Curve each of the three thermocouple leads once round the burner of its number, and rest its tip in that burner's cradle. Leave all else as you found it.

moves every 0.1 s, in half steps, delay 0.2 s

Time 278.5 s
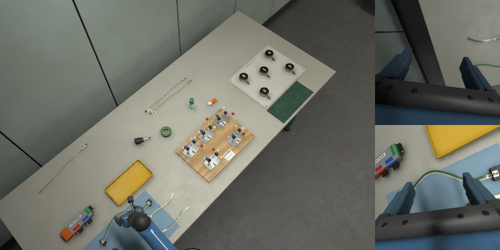C562 R416877339453581534581524554094e499843262 L346872251489598517595505531094e412842194

hold
R505494510504504498500 L498498508504500502500
R511484525508508496500 L495494520508502504500
R521466549516516493500 L490486541516504505500
R532446576524526491500 L483478561524506507500
R543430592529532488500 L480472575531508508500
R554418595533536488500 L481464583535508510500
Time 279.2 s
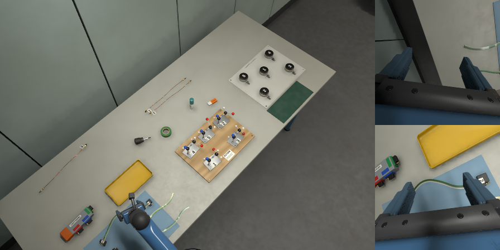C562 R420872347460579545586516548094e498843263 L344870257487596526595505529094e411841195

R559408589535538488500 L485458583537506510500
R563400581535540490500 L486454579537506510500
R566396570536540494500 L488450573537504510500
R570392562536542494500 L490446571537502508500
R573388550536542496500 L490444567536502506500
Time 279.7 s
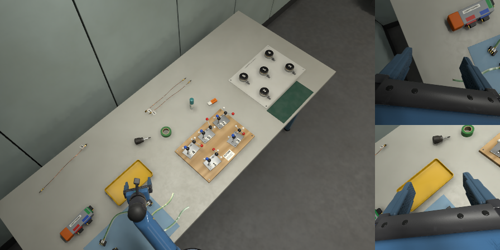C562 R435847371489562577598497517094e491842270 L340860279481581556597505525094e408841198

R574384540536542498500 L490442565536502506500
R574388530536542500500 L491440559534502504500
R571392518534538500500 L495440550532500504500
R557414509528530500500 L496452538526500503500
R540440504520522501500 L497468524518500501500
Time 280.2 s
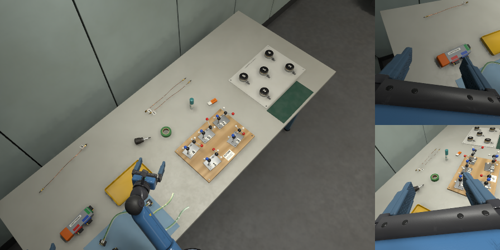C562 R455817382523534591597496477094e486841277 L337844297479557579597502525094e405840201

R522468501512514499500 L499482512510500501500
R508486500 L498492504
L500498500502500500500
R500500500 L500498500
hold
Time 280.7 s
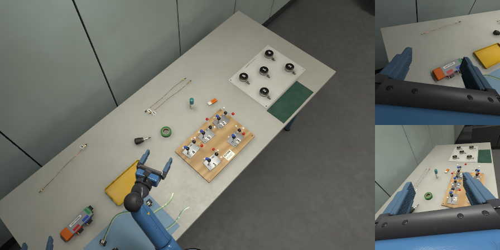C562 R463806383536522591593500463094e483840281 L336838302478547585597500525094e405839202

hold
hold
B504497500
B510491499
B516485499
B521481499
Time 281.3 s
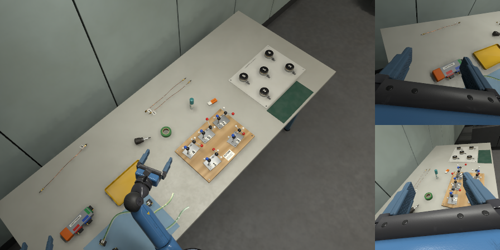C562 R462805384536522591593500463094e483840281 L336837303478547586597500525094e405839203

B526477498
B529473498
B532471498
B533470498
B534469497
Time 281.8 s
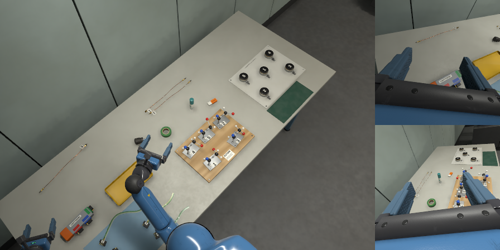C562 R462806403537522590593500463094e482840298 L336838322479547586597500524094e403839220

B533470498
B531472498
B527475498
B523479498
B518484499
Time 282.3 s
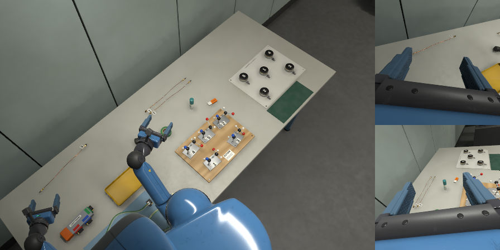C562 R462806428537523590592500462094e481840322 L335838348479547586597500524094e402839245

B512489499
L500498494 B506494500
hold
hold
hold
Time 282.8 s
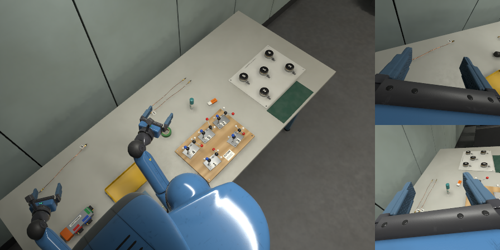C562 R462806438538523590592500461094e481840334 L335838359480547586597500523094e401839257

hold
hold
hold
hold
hold
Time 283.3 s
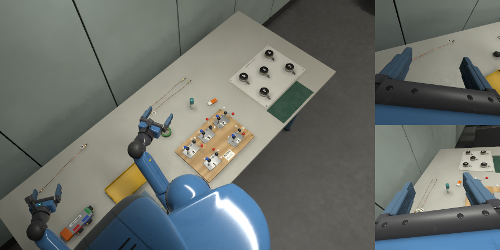C562 R462806437538522590592500461094e481840334 L335838358480547586597500523094e401839257

R498500498500500502460 L500498498500500500460
R484506505503498514460 L496502502500500500460
R467516516506498530460 L490506509498498500460
R438530530509498556500 L483510515498496498500
R412542537510496578460 L477514519498496496500
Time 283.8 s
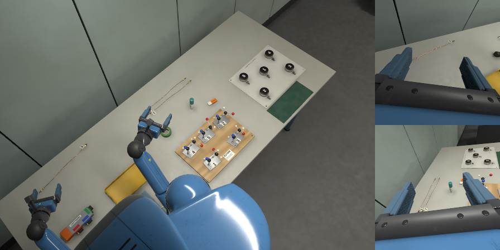C562 R460807438535524591592508462088e480840334 L334838358479547586597500524094e401839257

R396550538509498592460 L473516522496496498500
R390552534506502602460 L473516522496496498500
R389552528500506604500 L475516521496494498500
R391550520494508605500 L475514519496494498460
R393548514488510603500 L475512519496496498460
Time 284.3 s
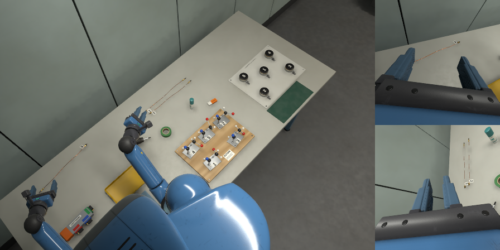C562 R434820448511536593556575464016e475837340 L327842364477550583596498527077e396837262

R396548510482514601500 L475512521496496498460
R400546504476518600500 L477512521496496498471
R402544500470520598500 L479514519496496498500
R404540495465524596500 L479512517498494498500
R409536491461526594500 L479510517498494498500
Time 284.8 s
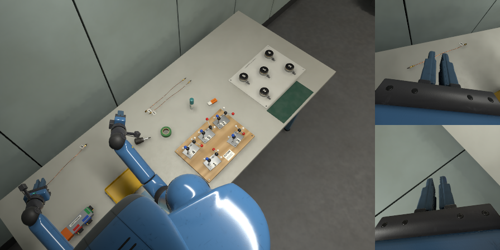C562 R405833451484548586467580450012e467834345 L320846370475554580595498531012e391834268

R413536487457528593500 L479510517496496498500
R415534483453530589500 L479508517496496500500
R419530481449532585500 L481508517496496500500
R423528478445534581500 L483508515496496498500
R427524478442536577500 L485508515
